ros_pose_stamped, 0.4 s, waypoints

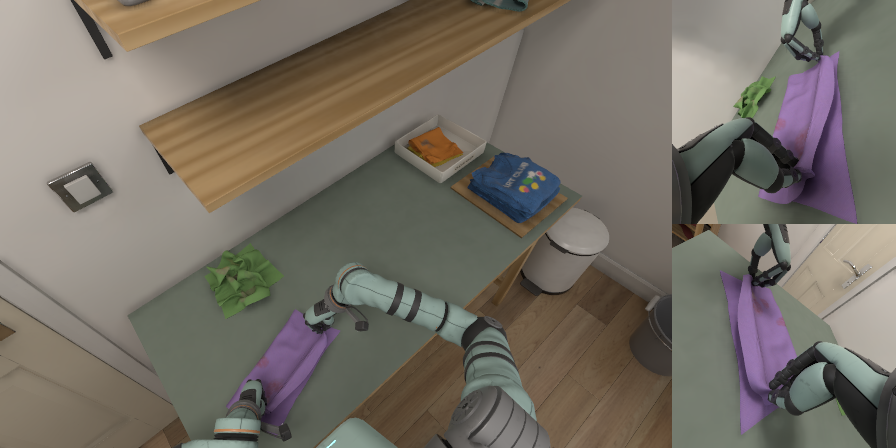R 469 -206 815, 0 0 -100, 52 85 0, 0, tips 12 29 104, 19 39 104, 3 38 104. L 415 0 815, 0 0 -100, -90 44 0, 0, tips 12 -25 104, 18 -37 104, 4 -38 105. Base. Camera 103 -44 1720, 52 -34 -78, -62 -78 -7
right_pose: {position: {x: 0.4693, y: -0.2056, z: 0.8155}, orientation: {x: -0.269, y: -0.963, z: 0.001, w: 0.001}}
right_gripper: {position: 0.0000}
right_thumb: {thumb_x: 0.0123, thumb_y: 0.0289, thumb_z: 0.1037}
right_index: {index_x: 0.0189, index_y: 0.0393, index_z: 0.1044}
right_middle: {middle_x: 0.0030, middle_y: 0.0380, middle_z: 0.1038}
left_pose: {position: {x: 0.4149, y: -0.0005, z: 0.8152}, orientation: {x: 0.528, y: -0.849, z: 0.001, w: 0.001}}
left_gripper: {position: 0.0000}
left_thumb: {thumb_x: 0.0119, thumb_y: -0.0250, thumb_z: 0.1045}
left_index: {index_x: 0.0184, index_y: -0.0365, index_z: 0.1035}
left_middle: {middle_x: 0.0044, middle_y: -0.0377, middle_z: 0.1048}
base: {forward: 0.0000, left: 0.0000, turn_left: 0.000}

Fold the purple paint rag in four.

right_pose: {position: {x: 0.4701, y: -0.2065, z: 0.8037}, orientation: {x: -0.269, y: -0.963, z: 0.001, w: 0.001}}
right_gripper: {position: 0.0003}
right_thumb: {thumb_x: 0.0136, thumb_y: 0.0375, thumb_z: 0.1010}
right_index: {index_x: 0.0171, index_y: 0.0326, index_z: 0.1012}
right_middle: {middle_x: 0.0034, middle_y: 0.0372, middle_z: 0.1031}
left_pose: {position: {x: 0.4138, y: 0.0003, z: 0.8037}, orientation: {x: 0.528, y: -0.849, z: 0.001, w: 0.001}}
left_thumb: {thumb_x: 0.0140, thumb_y: -0.0371, thumb_z: 0.1012}
left_index: {index_x: 0.0170, index_y: -0.0321, index_z: 0.1015}
left_middle: {middle_x: 0.0037, middle_y: -0.0354, middle_z: 0.1030}
